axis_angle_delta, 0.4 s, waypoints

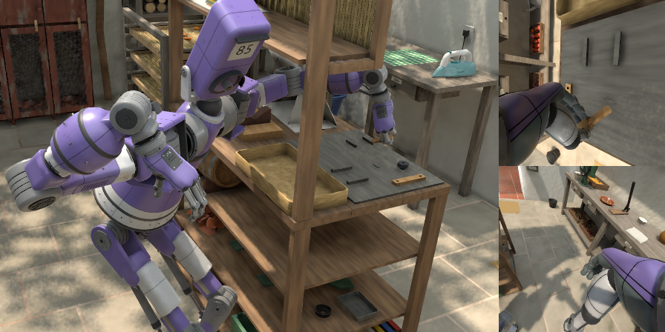R 239 -367 258, -18 18 -97, 98 5 -17, 80, tips 15 -1 124, 21 95 125, 4 94 125, -12 95 122. L 484 562 118, 27 60 -76, -28 80 53, 11, tips 16 -36 122, 22 -63 125, 7 -63 124, -10 -43 56. Base. Camera 799 -1254 864, -37 82 -44, 90 43 5

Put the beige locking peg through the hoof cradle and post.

right position: 0.0 0.0 0.0; rotation: -0.26 0.96 -0.11 0.1; thumb: 0.0 0.0 0.0; index: 0.0 0.0 0.0; middle: 0.0 0.0 0.0; ring: 0.0 0.0 0.0
left position: -0.8 -0.9 3.3; rotation: 0.72 -0.14 -0.68 24.8; gripper: 0.0; thumb: 0.5 -3.6 -2.0; index: -0.2 2.1 -0.8; middle: -0.2 1.9 -0.9; ring: 0.0 0.0 0.0
base: 0.0 0.0 0.0
